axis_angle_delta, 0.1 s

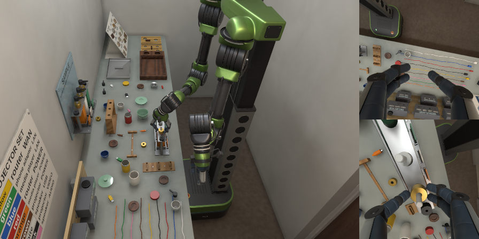R 370 110 161, -5 1 -100, -96 27 5, 33, tips 0 -27 145, 12 23 147, -12 23 146. L 265 617 416, 0 0 -100, -9 100 0, 36, tips 0 27 145, 12 -26 147, -12 -26 147. Base. Camera 465 1187 1288, -13 -71 -69, -99 12 7

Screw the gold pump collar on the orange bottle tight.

right position: 0.1 0.1 0.1; rotation: 0.01 -0.01 1.00 30.8; gripper: 3.6; thumb: 0.0 0.0 0.0; index: 0.0 0.4 0.0; middle: 0.0 0.2 0.0
left position: 0.0 0.0 0.0; rotation: -0.33 0.80 0.50 0.1; gripper: 3.6; thumb: 0.0 0.0 0.0; index: 0.0 0.0 0.0; middle: 0.0 0.0 0.0
